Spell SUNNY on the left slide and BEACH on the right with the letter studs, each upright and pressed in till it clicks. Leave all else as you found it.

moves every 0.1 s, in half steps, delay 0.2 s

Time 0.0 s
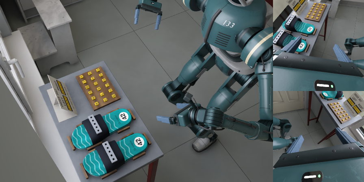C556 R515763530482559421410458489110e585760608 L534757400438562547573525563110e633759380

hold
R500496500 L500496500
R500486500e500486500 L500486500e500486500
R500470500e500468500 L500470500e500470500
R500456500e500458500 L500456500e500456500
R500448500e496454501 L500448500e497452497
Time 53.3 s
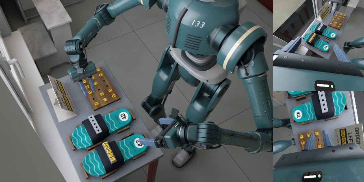C556 R449769435523587456412499453027e467735529 L513726363431562536562525575110e616728356

R478566565
R485566544
R492554523501500498500
R496534507
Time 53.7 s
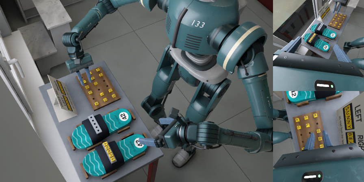C556 R444780451523587457412499452027e471733540 L513725363431562536562525575110e616728356

R500514500500500500500
hold
hold
hold
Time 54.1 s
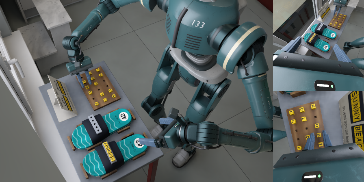C556 R443786453523587457412500452027e471734540 L513726363431562536562525575110e616728356

R500512500
R502522501
R502526501
R500522500
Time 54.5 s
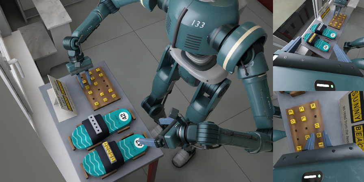C556 R443788453523587457412500452027e472734540 L513726363431562536562525575110e616728356

R500514500
hold
hold
R500500500500500500473
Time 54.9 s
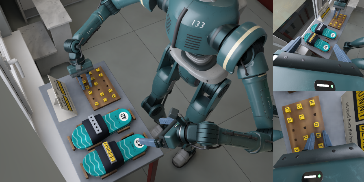C556 R443791453523587457412500452027e472736539 L513726363431562536562525575110e616728356

hold
hold
hold
hold
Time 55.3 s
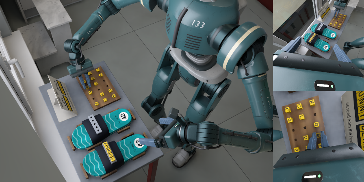C556 R443791453523587457412500452015e472736539 L513726363431562536562525575110e616728356

hold
R501482498
R502460496e496494503
R504438480
R511428460
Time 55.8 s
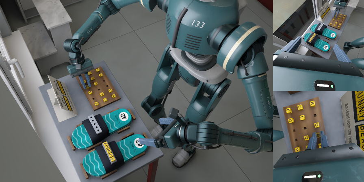C556 R443787453523587457412500452014e472735539 L513726363431562536562525575110e616728356

R517424441
R521430425
R524446411
R527464401
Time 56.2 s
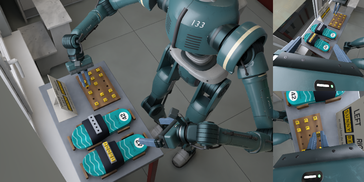C556 R447773442523587457412500452014e467734532 L513726363431562536562525575110e616728356

R529480395
R529490393
R529496393e502514401
R529500395
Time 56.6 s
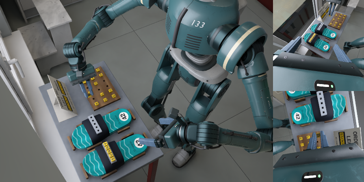C556 R452767421524587458412501452014e464737513 L513726363431562536562525575110e616728356

R526502403
R522504414499500502500
R518506434
R513508457
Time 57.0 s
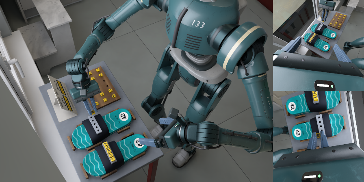C556 R458768402524587458412501452014e465738497 L513726363431562536562525575110e616728356

R506504481
R501502494
hold
R500500500
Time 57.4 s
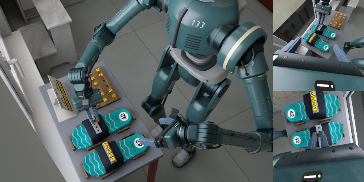C556 R460769394523587457412500452014e466737488 L513726363431562536562525575110e616728356

hold
hold
R499500502
hold
R501500503
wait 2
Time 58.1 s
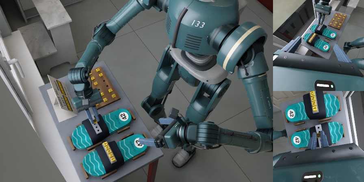C556 R460769394523587457412500452014e466737489 L513726363431562536562525575110e616728356

hold
R502506492
R507510483500498500500
R511512476
R512514475
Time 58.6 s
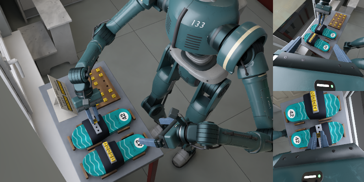C556 R460769394524587457412500452014e466737488 L513726363431562536562525575110e616728356

R512516475
R509518480
R505518487
R502518496
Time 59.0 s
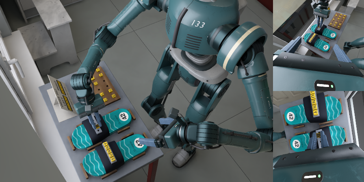C556 R463773389524587458413500451014e468737483 L513726363431562536562525575110e616728356

R501516498
R501520498
R502526496
R503532495
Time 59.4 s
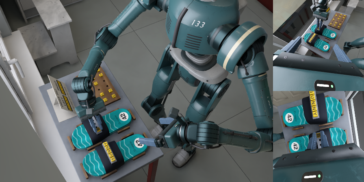C556 R463774388524587457413500451014e469738483 L514725363431562536562526575110e616728356

R504528493
R504534493500500500500
hold
R504534493
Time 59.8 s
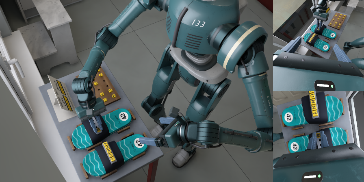C556 R463776388524587457413500451014e469738483 L514725363430562536562526575110e616728356

hold
hold
R503524495e512510495
R502516496
R501506498
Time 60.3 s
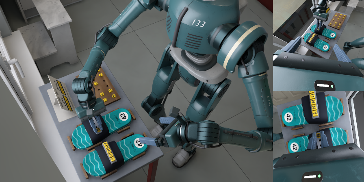C556 R463776388524587457413499451014e470738483 L514725363430562536561526575110e616728356

R500496500
R500494500
hold
hold
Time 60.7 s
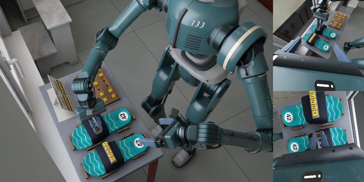C556 R463776388524587457413500451014e470739483 L513726363431562536562525575110e616728356

R500494500500500500513
hold
hold
hold
R499492502
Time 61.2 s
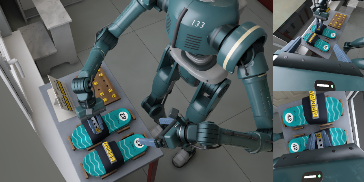C556 R463775388524587457413500451027e469738483 L513725363431562536562525575110e616728356

R501472503
R505462521
R513466551
R520480580
